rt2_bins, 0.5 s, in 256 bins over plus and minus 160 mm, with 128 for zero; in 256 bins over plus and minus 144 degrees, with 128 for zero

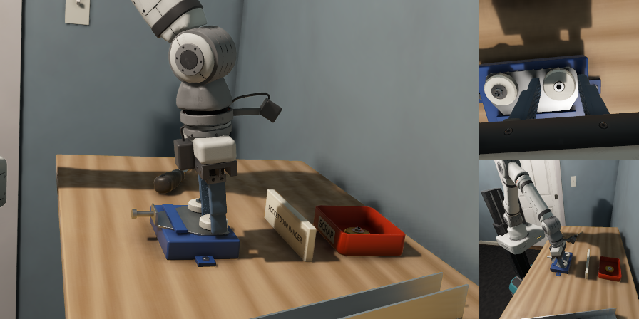R 593 -68 47, 14 7 -99, 40 -91 0, 46. Base. Camera 718 -920 344, -11 96 -24, 99 14 10

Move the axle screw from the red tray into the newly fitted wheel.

0 133 131 153 128 129 128 140 128 128 128
